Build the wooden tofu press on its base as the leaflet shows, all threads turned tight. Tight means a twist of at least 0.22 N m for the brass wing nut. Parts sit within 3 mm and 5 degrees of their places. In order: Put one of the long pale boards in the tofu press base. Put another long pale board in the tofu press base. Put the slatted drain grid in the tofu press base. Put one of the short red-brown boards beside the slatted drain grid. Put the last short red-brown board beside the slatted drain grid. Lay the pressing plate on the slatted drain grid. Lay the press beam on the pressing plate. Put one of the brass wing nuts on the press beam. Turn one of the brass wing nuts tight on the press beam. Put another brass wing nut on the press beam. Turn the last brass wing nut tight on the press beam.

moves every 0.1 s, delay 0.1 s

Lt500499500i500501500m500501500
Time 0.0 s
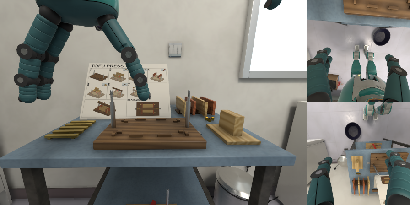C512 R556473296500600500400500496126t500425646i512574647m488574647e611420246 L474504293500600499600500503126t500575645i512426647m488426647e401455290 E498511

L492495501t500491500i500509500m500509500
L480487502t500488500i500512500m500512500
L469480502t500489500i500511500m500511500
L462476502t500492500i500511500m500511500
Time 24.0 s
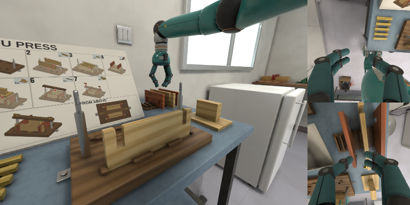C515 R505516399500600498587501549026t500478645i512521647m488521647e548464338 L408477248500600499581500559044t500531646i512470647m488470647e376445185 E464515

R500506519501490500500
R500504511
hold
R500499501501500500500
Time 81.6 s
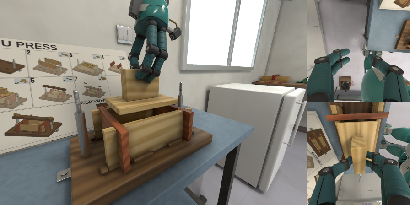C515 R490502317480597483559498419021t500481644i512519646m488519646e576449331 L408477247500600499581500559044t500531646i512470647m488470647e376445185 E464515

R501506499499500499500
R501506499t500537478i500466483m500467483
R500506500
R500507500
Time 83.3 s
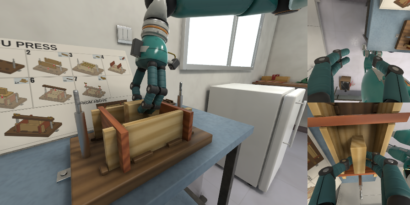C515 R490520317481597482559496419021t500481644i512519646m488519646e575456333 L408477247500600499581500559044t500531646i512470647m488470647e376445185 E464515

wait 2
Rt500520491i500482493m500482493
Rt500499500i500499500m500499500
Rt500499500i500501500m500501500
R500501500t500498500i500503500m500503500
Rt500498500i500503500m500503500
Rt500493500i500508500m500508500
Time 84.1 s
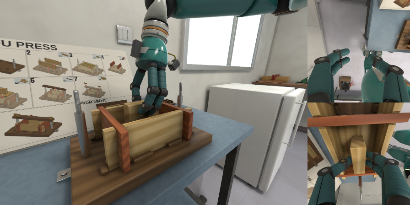C515 R490520317481597482559497419026t500478644i512521646m488521646e575456333 L408477247500600499581500559044t500531646i512470647m488470647e376445185 E464515

Rt500491501m500508500
Rt500494501i500506500
Rt500497501
hold
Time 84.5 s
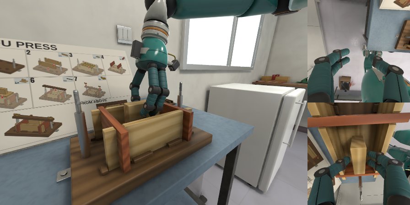C515 R490520317481597482559497419041t500470645i512529646m488529646e575456333 L408477247500600499581500559044t500531646i512470647m488470647e376445185 E464515

R500494500
R500483500t500499500
R500472500
R500465500
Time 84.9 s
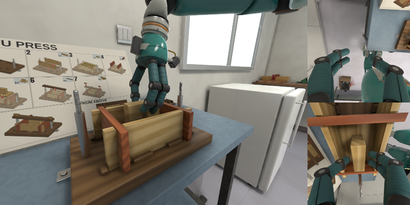C515 R490517317481597482559497419043t500469645i512530646m488530646e575455333 L408477247500600499581500559044t500531646i512470647m488470647e376445185 E464515

R500465500e500486496
R500470500e499487497
R500480500
R500491500
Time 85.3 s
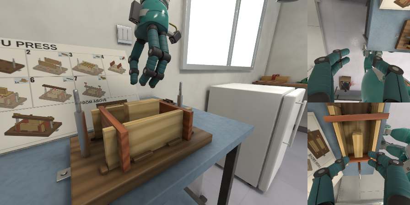C515 R490503317481597482559497419044t500469645i512530646m488530646e576449332 L408477247500600499581500559044t500531646i512470647m488470647e376445185 E464515

hold
R500500500
hold
B499501498
B497505490
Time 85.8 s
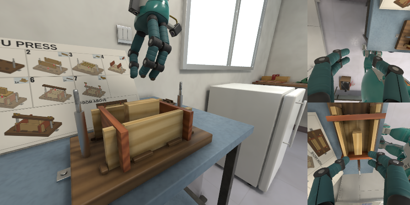C515 R490500317481597482559497419044t500469645i512530646m488530646e575448331 L408477247500600499581500559044t500531646i512470647m488470647e376445185 E464515

B494511480
B491516469
B488521459
B486526450
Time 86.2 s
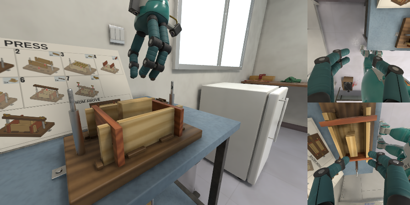C515 R490500317481597482559497419044t500469645i512530646m488530646e574448333 L408477247500600499581500559044t500531646i512470647m488470647e377445184 E464515

B485530443
B483534438
B482536434
B481537431
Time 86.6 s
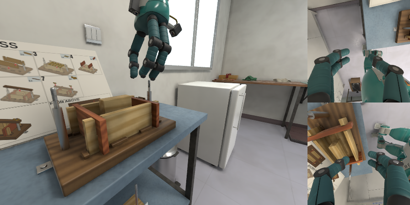C515 R490500317481597482559497419044t500469645i512530646m488530646e573448335 L408477247500600499581500559044t500531646i512470647m488470647e378445184 E464515

B481537429
B482537430
B483536433
B483533438
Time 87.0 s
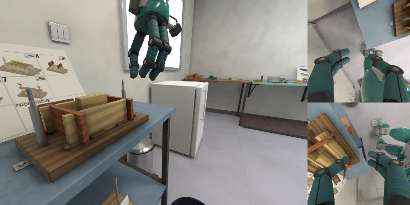C515 R490500317481597482559497419044t500469645i512530646m488530646e573448335 L408477247500600499581500559044t500531646i512470647m488470647e378445184 E464515

B484530443
B486526450
B489522458
B491517468
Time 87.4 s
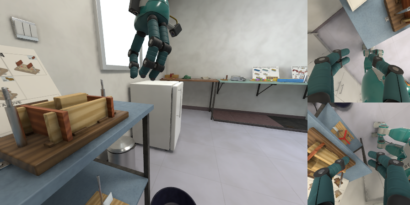C515 R490500317481597482559497419044t500469645i512530646m488530646e574448334 L408477247500600499581500559044t500531646i512470647m488470647e377445185 E464515

B494511478
B497505489
B499502496
B499503497
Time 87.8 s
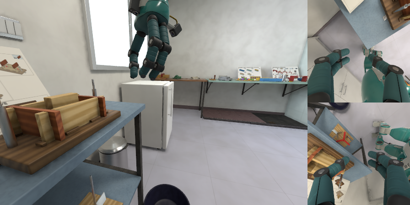C515 R490500317481597482559497419044t500469645i512530646m488530646e575448332 L408477247500600499581500559044t500531646i512470647m488470647e376445186 E464515

B498506492
B497509487
B496512483
B495515479
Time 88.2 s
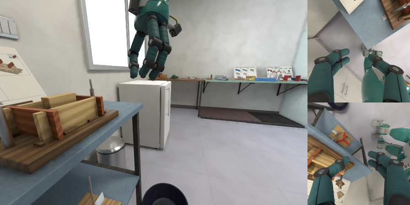C515 R490500317481597482559497419044t500469645i512530646m488530646e575448332 L408477247500600499581500559044t500531646i512470647m488470647e377445185 E464515

B494518474
B493521470
B492523467
B491526464
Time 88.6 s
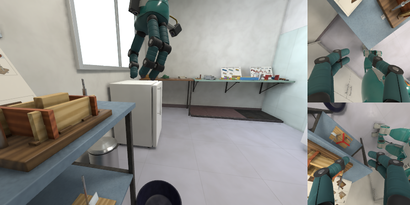C515 R490500317481597482559497419044t500469645i512530646m488530646e575448333 L408477247500600499581500559044t500531646i512470647m488470647e377445185 E464515

B491528460
B491530457
B490532455
B489534452
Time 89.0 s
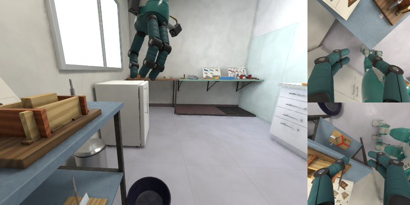C515 R490500317481597482559497419044t500469645i512530646m488530646e574448334 L408477247500600499581500559044t500531646i512470647m488470647e378445185 E464515

B489535450
B489536448
B489538446
B488539444
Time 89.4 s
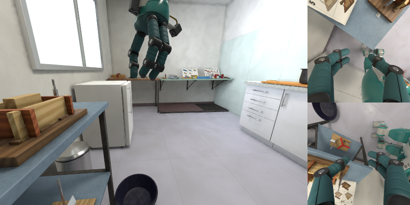C515 R490500317481597482559497419044t500469645i512530646m488530646e574448334 L408477247500600499581500559044t500531646i512470647m488470647e378445184 E464515

B488540444
B488540444
B488540443
B488540442
